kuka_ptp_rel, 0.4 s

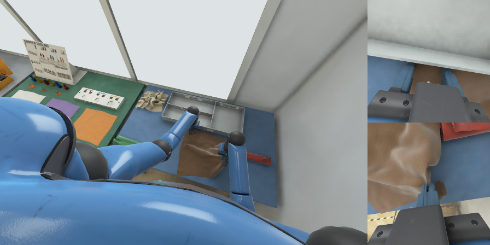R joints -15 -3 107 1 -108 15, 386 -130 104, -8 0 -100, 0 -100 0, 2. L joints -13 23 56 0 -80 13, 549 104 14, 0 0 -100, 0 -100 0, 54. Torso joints 806. Base. Camera 94 20 896, 49 15 -86, 29 -96 0

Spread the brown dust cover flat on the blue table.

R: PTP_REL {A1 0.12, A2 0.35, A3 0.76, A4 -0.35, A5 -0.01, A6 -0.20}
R: GRIP(0.1)
L: PTP_REL {A1 0.02, A2 0.03, A3 -0.06, A4 0.01, A5 0.03, A6 -0.02}
